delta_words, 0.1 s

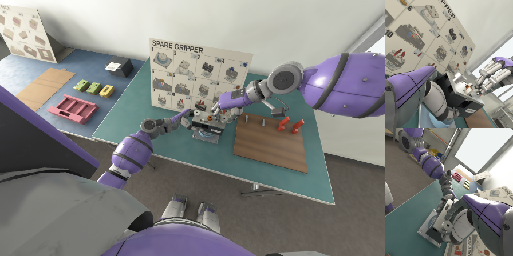R 121 410 269, 0 100 0, -97 0 23, 27, tips 15 26 124, 24 68 125, 6 68 125, -10 40 66. L 48 482 292, 94 19 -29, -29 0 -96, 50, tips 16 -14 124, 22 -79 126, 4 -79 125, -12 -79 121. Base. Head 15 61. Camera 1401, 0 87 48, 100 0 0

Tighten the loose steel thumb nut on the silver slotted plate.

R right 0 ccw 22 close 1t500500500i500500500m500500500r500500500 L down 1 tipaway 0 close 15t499463490i499521496m500511498r500506499 B500500500
